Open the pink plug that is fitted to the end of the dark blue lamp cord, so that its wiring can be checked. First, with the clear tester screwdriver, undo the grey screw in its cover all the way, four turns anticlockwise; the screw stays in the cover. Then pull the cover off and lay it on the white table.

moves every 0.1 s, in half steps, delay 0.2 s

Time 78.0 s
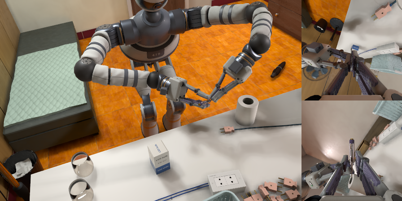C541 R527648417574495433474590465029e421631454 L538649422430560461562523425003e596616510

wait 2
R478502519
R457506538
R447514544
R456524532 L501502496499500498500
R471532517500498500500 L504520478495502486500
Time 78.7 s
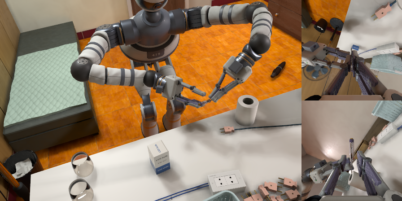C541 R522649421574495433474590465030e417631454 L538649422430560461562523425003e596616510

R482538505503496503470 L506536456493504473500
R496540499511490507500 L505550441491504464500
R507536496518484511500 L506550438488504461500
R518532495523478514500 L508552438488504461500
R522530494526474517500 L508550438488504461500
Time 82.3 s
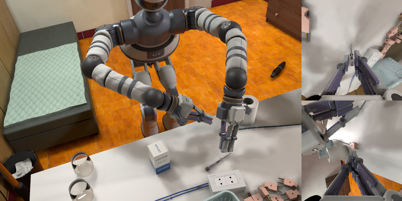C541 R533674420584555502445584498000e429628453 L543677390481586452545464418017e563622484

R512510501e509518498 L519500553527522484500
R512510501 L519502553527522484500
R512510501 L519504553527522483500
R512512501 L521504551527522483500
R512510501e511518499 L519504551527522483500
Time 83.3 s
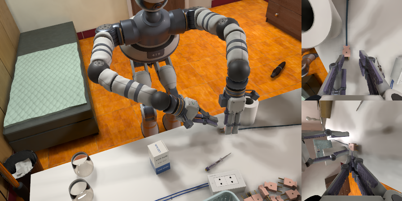C541 R538678420584555502445584499000e433634453 L551678413496600494508494400042e561618484

hold
L501502502
hold
hold
hold
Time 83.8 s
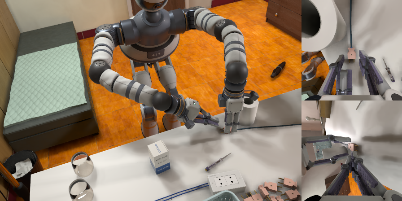C541 R539679421584555502445584499000e434634453 L552679416500600500503500400042e558619483

R506506500 L498512501500498500500
R513512499500498500500 L498524501
R515514500 L499530502
R512512501 L500526500500500500460
R508510500 L500514500500500500460
R508510500 L500506500500500500460
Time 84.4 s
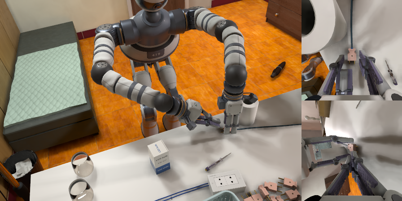C541 R541681420584555503445584498000e436636453 L552682416500600500504500400042e559620483

R506508500
R506506500
L500500500500500500469
R502502501
hold
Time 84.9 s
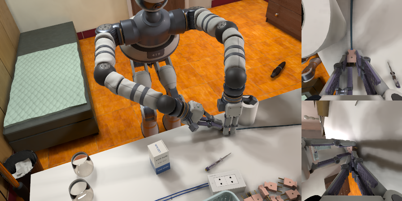C541 R543683420584555503445584498000e438637453 L552684416500600500503500400025e560621483

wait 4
R500504500
R502506501 L500498500
R502506501
R502504501 L500496500
L500494500
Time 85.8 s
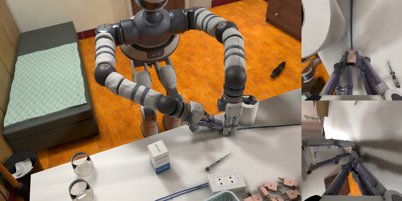C541 R543684421584555503445584498000e439638453 L552684416500600500503500400025e560621483

R500502500 L500492500
L500492500
L500492500
L500492500
L500492500
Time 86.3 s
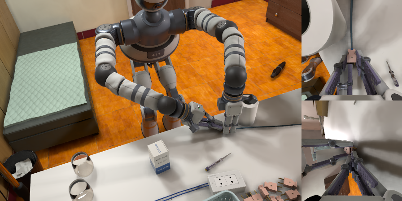C541 R543684421584555503445584498000e439638453 L552683416500600500503500400025e559621483

hold
hold
hold
R489488503 L500498500
R480478505500502500500 L500494500
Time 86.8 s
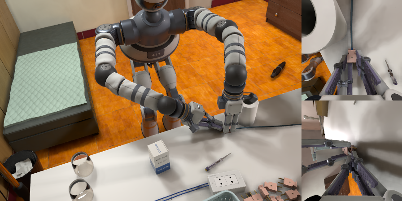C541 R543684421584555503445584498000e439638453 L552681416500600500503500400025e559620483

R482478505e471500499
Re481528501
Re491550504
Re498556506
Re502558509
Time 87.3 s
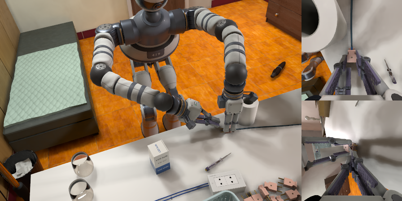C541 R540681422584555502445584498000e434638453 L552680416500600500503500400025e559620483

Re505562512
Re509562513
Re514562516
R502500501e521560520
R502498501500502500512e521556522
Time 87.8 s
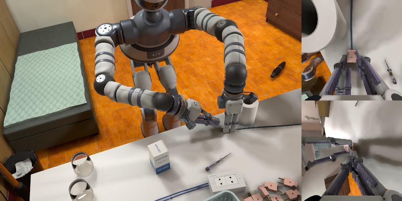C541 R540681421584555502445584499000e435652455 L552680416500600500503500400025e559620483

R496496507500514500500e498542516 L500498500
R492492514500526500500 L500494500
R494488523500536500500 L498490499
R497492526500540500500 L496492499
R499494529500542500500 L494494498
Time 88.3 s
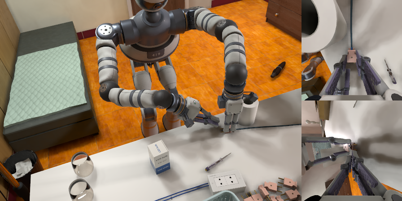C541 R539680422583555496445583503007e435663459 L552680416500600500503500400025e559620483

R497494526500544500500e497524512 L490494499
R497492526500544500500 L479498501
R498494524502544501500 L467500499
R498494524502544501500 L455504498
R498494524502546501500 L449504499
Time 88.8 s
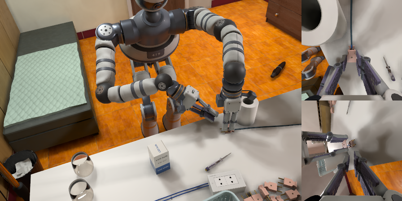C541 R539678429577555468449583521012e432667461 L550678416500600500503500400025e558619483

R496494524499546502500 L445506498
R495494526499546502500 L447508498
R495494526499544502500e567522526 L459518497
R497494526499544502500 L475528500
R497496526501546502500 L490532499
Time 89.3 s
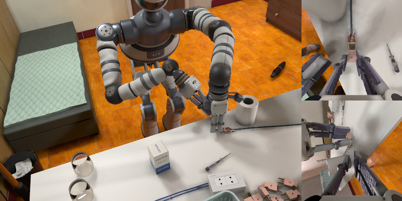C541 R538676435561555443460583538012e441672464 L538679416500600500504500400025e552619482

R495496526501544502500 L496526499
R497498518501530502500 L500516500
R498500508
hold
hold
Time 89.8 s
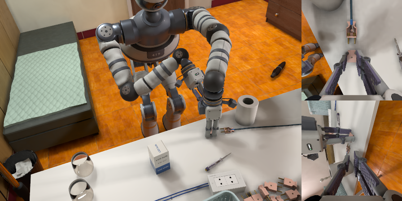C541 R537675441539556426475583550012e456674470 L534685415500600500503500400025e551622481

hold
hold
L500502500500500500517
hold
hold
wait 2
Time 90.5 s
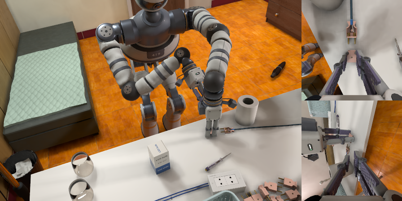C541 R537675441537556426475583550012e457674470 L535685415500600500504500400025e551622481

hold
L500502500
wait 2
L502476501
L506448502496500499500
L519426499488500497500
R502500499 L536424497481500495500
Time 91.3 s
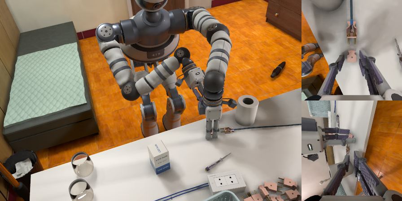C541 R537675441537556426475583550012e457674470 L535685416500600500503500400042e551622481

R512508485 L552424493473500493500
R523514469 L560422493469500494500
R528518458 L566426501467500493500
R530518456 L570434510465498491500
R530518456 L573442522463498490500
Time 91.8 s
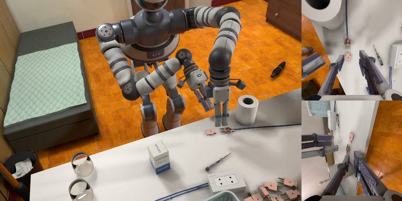C541 R539676438537556426475583550012e458674470 L543667415504598483503483402042e563607488

R530518458 L573450530463500492500e589466586
R527518462 L571454536463502492500e594492588
R524518465 L573456538463500490500e595516586
R518516472 L571456538463500490500e589532584
R512514478 L567458535465500491500e577542577
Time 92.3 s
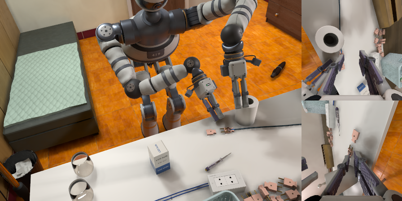C541 R546681428537556426475583550012e461671470 L561653419511588454501453412042e583597507

R506510487 L546472523477500494500e550534553
R502504492 L522488510
hold
L500502500
hold
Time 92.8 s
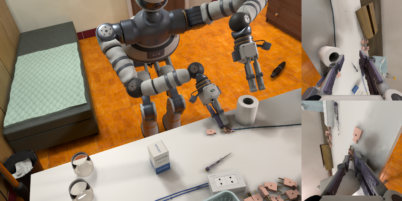C541 R548684424537556426475583550012e463671471 L573645426515574434498434425042e598604522

hold
R500502500
hold
L500500500
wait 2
R503500495
R506500487
R509500482
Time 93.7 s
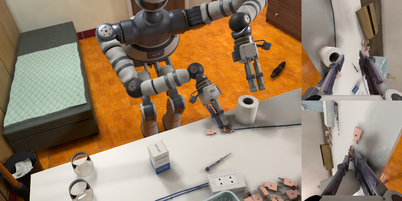C541 R548684423537556426475583550012e463671471 L573645426516574435498434424042e598604522

R510500478
R512500472
R514500462
R514500454
R515500450
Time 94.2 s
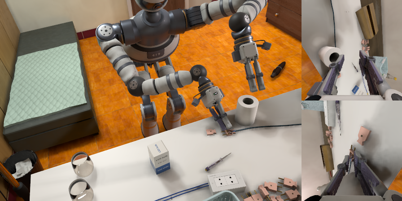C541 R551684418537556426475583550012e465669470 L573645426516574435498434425042e598604522

R515500450
R515500450
R515500452
R515500452
R513500460
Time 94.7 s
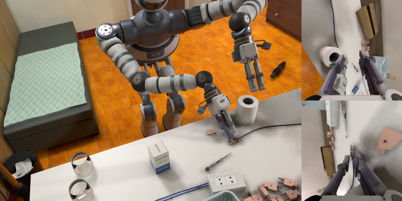C541 R555684406537556426475583550012e470663470 L573645426516574435498434425042e598604522

R510500470
R507500483
hold
hold
hold
